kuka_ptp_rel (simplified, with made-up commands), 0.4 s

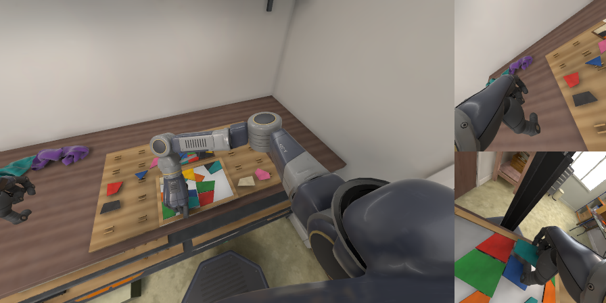R joints 1 79 -96 68 117 -93 -106, 355 40 869, -1 -4 -100, -99 13 1, 26, tips 16 19 107, 16 75 108, 6 44 73, -10 41 64, -21 40 58. L joints 94 85 -77 110 73 -71 28, 433 417 1010, 0 0 -100, -98 -19 0, 31, tips 16 -15 107, 16 -78 108, 6 -44 74, -10 -40 66, -21 -39 59. Torso joints 557. Base. Camera 106 -24 1415, 61 -22 -76, -34 -94 0

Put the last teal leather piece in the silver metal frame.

R: PTP_REL {A1 0.04, A2 -0.32, A3 -0.21, A4 -0.21, A5 -0.58, A6 0.46, A7 0.02}
R: GRIP(25.1)
L: GRIP(30.8)
